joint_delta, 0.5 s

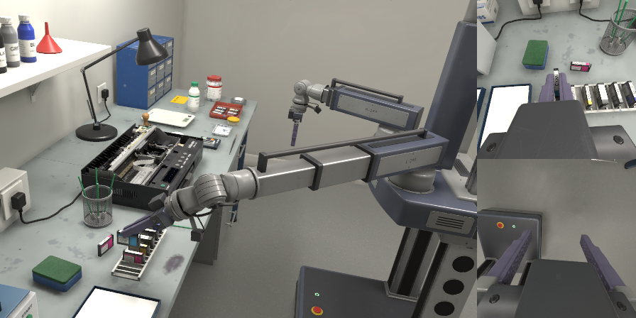R joints 26 3 8 0 -90 -26, 419 -350 838, 0 0 -100, 0 -100 0, 80. L joints 40 163 152 39 -53 -54, 782 635 928, 78 0 -62, 1 -100 0, 7. Torso joints 586. Camera 452 1423 1536, 10 -90 -43, -98 -16 11

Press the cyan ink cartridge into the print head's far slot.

L463481482542563493493
